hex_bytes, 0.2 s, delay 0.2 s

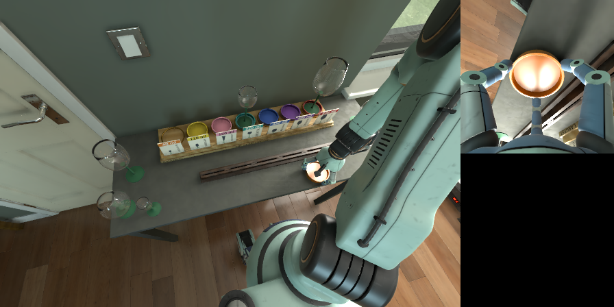R 356 696 289, 0 100 -1, -24 1 97, 86, tips 0 -52 147, 45 24 147, -45 24 147. Base. Head -14 62. Camera 717, 0 88 47, 100 0 0

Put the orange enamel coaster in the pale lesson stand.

816812754800800800819800800800800800800800800800800800800800800
